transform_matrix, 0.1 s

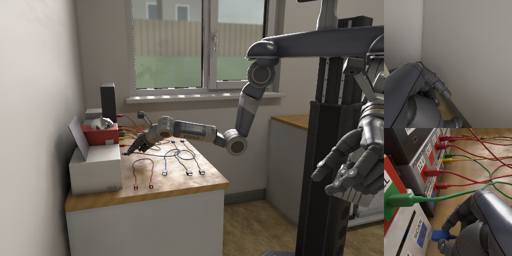R 465 -605 802, 62 -38 -68, -53 -85 -2, 4, tips 13 33 124, 16 59 125, 7 45 62, -10 42 56, -22 42 51. L 526 265 996, 56 -47 -68, -65 -76 -1, 18, tips 15 -24 124, 15 -71 125, 6 -43 74, -10 -40 66, -21 -39 60. Base. Camera 934 437 1175, -60 -76 -23, -79 62 0
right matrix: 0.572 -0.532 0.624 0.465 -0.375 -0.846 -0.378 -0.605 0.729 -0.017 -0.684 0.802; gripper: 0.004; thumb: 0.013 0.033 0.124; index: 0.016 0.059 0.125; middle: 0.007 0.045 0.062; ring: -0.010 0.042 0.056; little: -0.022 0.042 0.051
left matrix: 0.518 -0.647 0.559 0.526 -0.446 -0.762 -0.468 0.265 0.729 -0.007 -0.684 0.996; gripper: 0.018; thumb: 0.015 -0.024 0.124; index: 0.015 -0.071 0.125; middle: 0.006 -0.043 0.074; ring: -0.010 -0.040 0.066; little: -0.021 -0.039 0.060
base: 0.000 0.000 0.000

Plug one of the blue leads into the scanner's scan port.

right matrix: 0.558 -0.524 0.643 0.467 -0.389 -0.850 -0.355 -0.607 0.733 -0.052 -0.678 0.801; gripper: 0.000; thumb: 0.018 0.063 0.110; index: 0.022 0.030 0.110; ring: -0.010 0.043 0.055; little: -0.021 0.041 0.052
left matrix: 0.519 -0.647 0.559 0.526 -0.447 -0.762 -0.468 0.265 0.729 -0.007 -0.685 0.995; gripper: 0.019; middle: 0.006 -0.044 0.074; ring: -0.010 -0.040 0.065
